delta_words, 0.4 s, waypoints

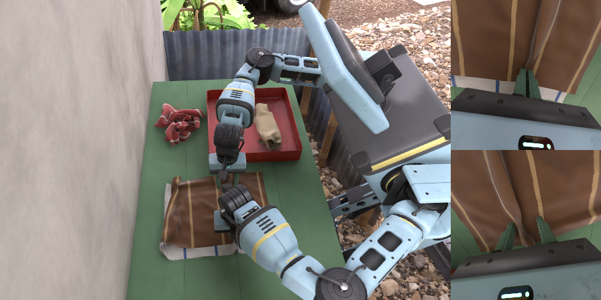R 6 959 738, -1 100 -6, -100 -1 -5, 45. L 25 959 552, -1 99 14, 100 0 6, 3. Base. Camera 974, 0 73 68, 100 0 0

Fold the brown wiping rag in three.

R left 1 down 3 away 1 tipaway 0 close 5 L down 2 tipaway 1 close 3 B500500500
